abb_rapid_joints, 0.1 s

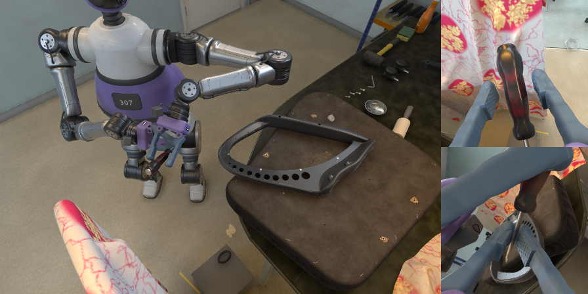R joints 42 -9 -56 95 -140 33 66, 438 267 277, 29 96 -1, 33 -11 -94, 3. L joints 97 74 -86 134 -130 53 57, 512 249 312, 85 -28 -45, -31 -95 0, 45. Torso joints 268. Camera 941 490 983, -58 -9 -81, -11 99 -3
T_ROB_R: MoveAbsJ [42.2,-8.7,-55.7,95.0,-140.4,32.9,66.0], vmax, fine, tool0;
T_ROB_R: g_MoveTo 3.1;
T_ROB_L: MoveAbsJ [97.1,74.0,-86.3,133.6,-130.0,52.6,56.9], vmax, fine, tool0;
T_ROB_L: g_MoveTo 44.8;
Set_torso [267.5];

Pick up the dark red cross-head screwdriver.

T_ROB_R: MoveAbsJ [42.3,-8.7,-55.7,95.1,-140.4,32.9,66.0], vmax, fine, tool0;
T_ROB_R: g_MoveTo 0.0;
T_ROB_L: g_MoveTo 54.9;
